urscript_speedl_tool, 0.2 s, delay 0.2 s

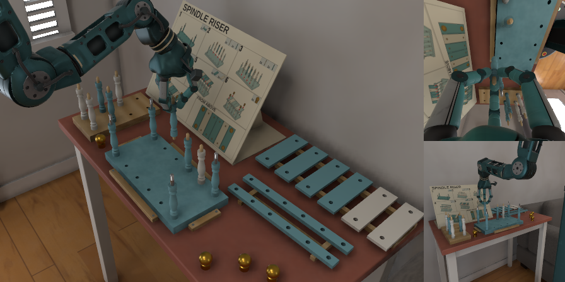R -85 606 909, 0 100 0, -98 0 -18, 13, tips 0 -15 151, 13 7 152, -13 7 152. Base. Camera 763, 1 62 78, 100 -1 0

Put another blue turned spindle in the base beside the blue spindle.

speedl(in_tool([0.048, -0.002, 0.037, 0.00, 0.01, 0.07]), a=5)
rq_move(255)
set_thumb([0.000, 0.000, 0.000])
set_index([0.000, 0.000, 0.000])
set_middle([0.000, 0.000, 0.000])
set_base([0.000, 0.000, 0.00])
